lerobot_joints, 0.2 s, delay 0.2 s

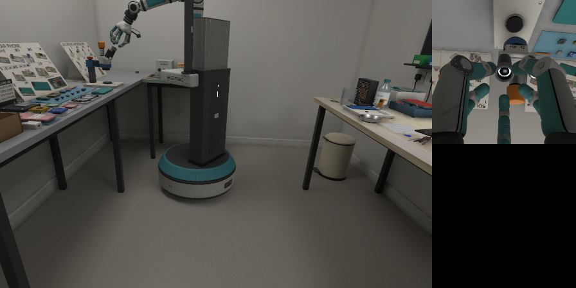R joints -42 -9 118 -4 40 -33, 447 329 1044, 41 30 -86, 14 91 39, 46, tips 0 -31 147, 29 -9 146, 18 25 146, -18 25 147, -29 -10 146. Torso joints 534. Base. Camera -1159 1416 1097, 53 -76 -38, -81 -59 5
{"j1.pos": -41.6, "j2.pos": -9.1, "j3.pos": 118.2, "j4.pos": -4.0, "j5.pos": 40.2, "j6.pos": -33.0, "grip.pos": 29, "thumb_x.pos": 0.0, "thumb_y.pos": -31.1, "thumb_z.pos": 146.5, "index_x.pos": 29.4, "index_y.pos": -9.5, "index_z.pos": 146.2, "middle_x.pos": 18.0, "middle_y.pos": 25.0, "middle_z.pos": 146.2, "ring_x.pos": -17.9, "ring_y.pos": 25.1, "ring_z.pos": 146.5, "little_x.pos": -29.0, "little_y.pos": -10.0, "little_z.pos": 146.4, "t1.pos": 534.2, "forward.pos": 0.0, "left.pos": 0.0, "turn_left.pos": 0.0}

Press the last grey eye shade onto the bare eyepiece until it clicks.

{"j1.pos": -31.0, "j2.pos": -8.4, "j3.pos": 116.0, "j4.pos": 2.9, "j5.pos": 48.6, "j6.pos": -53.9, "grip.pos": 29, "thumb_x.pos": 0.0, "thumb_y.pos": -30.9, "thumb_z.pos": 146.2, "index_x.pos": 30.4, "index_y.pos": -9.1, "index_z.pos": 146.2, "middle_x.pos": 18.4, "middle_y.pos": 25.6, "middle_z.pos": 146.2, "ring_x.pos": -17.8, "ring_y.pos": 25.0, "ring_z.pos": 146.6, "little_x.pos": -29.4, "little_y.pos": -9.7, "little_z.pos": 146.2, "t1.pos": 534.2, "forward.pos": 0.1, "left.pos": 0.1, "turn_left.pos": 0.0}
